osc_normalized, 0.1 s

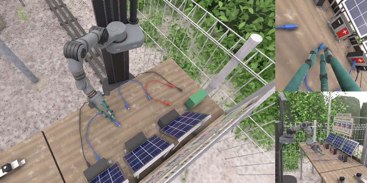R 588 -208 49, 67 37 -64, 55 32 77, 27. Base. Camera 964 -211 1093, -43 20 -88, 34 94 4

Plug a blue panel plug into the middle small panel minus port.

[0.019, 0.010, -0.025, 0.000, 0.000, 0.000, 0.58, 0.000, 0.000, 0.000]
